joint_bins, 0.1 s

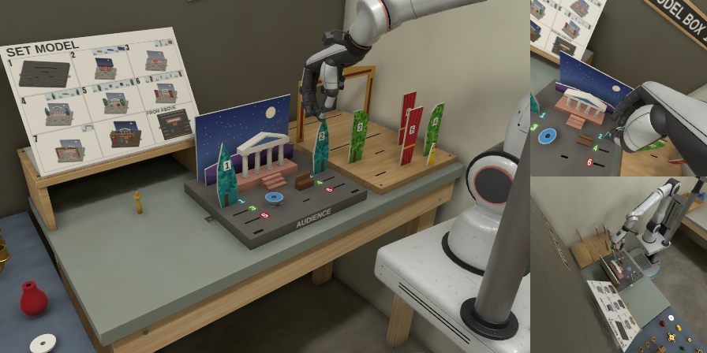R joints -10 -17 127 -15 38 7, 521 100 1033, 0 9 -100, 100 -3 0, 15, tips 22 49 175, 33 86 177, 9 84 177, -14 57 92, -30 56 83. Torso joints 456. Base. Camera -344 761 1436, 76 -44 -48, -50 -86 1

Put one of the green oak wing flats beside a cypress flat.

146 131 123 153 132 90 32 128 130 127 128 127 128 128 127 127 128 128 127 128 128 127 128 128 128 128
